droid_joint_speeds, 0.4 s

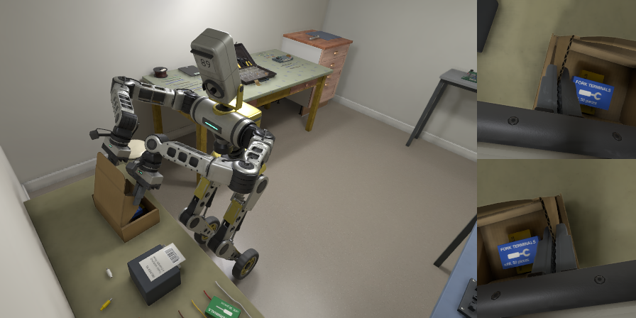R joints 110 30 -98 99 -101 80 74, 532 -96 148, 50 -1 -87, -5 -100 -1, 2. L joints 103 30 -89 99 -106 86 73, 531 94 149, 50 1 -87, 5 -100 1, 2. Torso joints 333. Base. Camera 816 751 843, -61 -51 -60, -68 72 8

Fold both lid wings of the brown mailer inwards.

[-0.04, 0.15, -0.29, 0.77, -1.05, -0.09, 0.88, 1.00, -0.11, 0.17, -0.26, 0.76, -0.98, -0.07, 0.74, 1.00, 0.001, 0.000, 0.000, 0.000]
